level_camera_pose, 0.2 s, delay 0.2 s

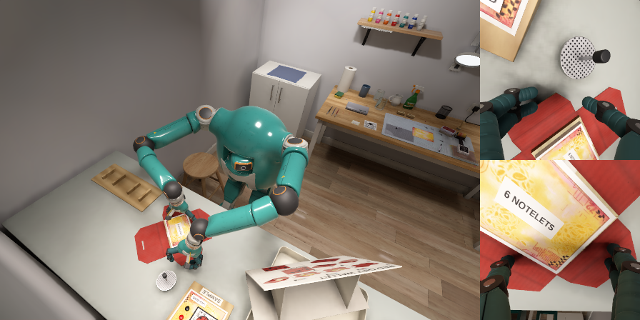R -208 965 618, 4 99 13, -92 -1 39, 126, tips 0 -75 145, 12 75 146, -12 74 147. L -169 936 388, -36 93 -10, -93 -35 7, 60, tips 0 39 137, 12 -38 138, -12 -38 138. Base. Camera 981, 5 68 73, 100 -7 0
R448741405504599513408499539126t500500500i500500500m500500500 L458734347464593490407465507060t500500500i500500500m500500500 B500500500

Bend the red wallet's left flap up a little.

R448744405505599514408499539117t500502501i500495502 L455729353465593490407465506059t500500499m500502500
